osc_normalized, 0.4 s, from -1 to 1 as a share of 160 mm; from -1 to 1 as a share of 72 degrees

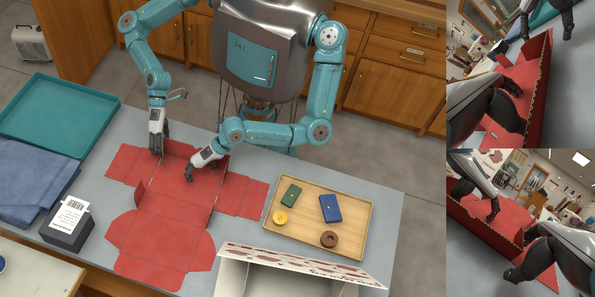R 519 -123 47, 12 22 -97, 95 28 17, 69, tips 15 5 124, 21 89 126, 4 88 125. L 528 42 17, 2 -1 -100, -85 52 -2, 70, tips 15 -4 124, 21 -88 125, 4 -89 125. Base. Camera 1208 497 1337, -50 -28 -82, -52 85 3

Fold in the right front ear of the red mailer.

[-0.080, 0.181, -0.003, -0.001, 0.002, -0.083, -0.43, 0.000, 0.000, 0.000, -0.003, -0.003, -0.006, 0.000, 0.000, 0.000, 0.000, 0.000, 0.000, 0.000, 0.000, 0.000, -0.14, 0.000, -0.007, 0.001, 0.000, 0.000, 0.000, 0.000, 0.000, 0.000, 0.000, 0.000, 0.000]
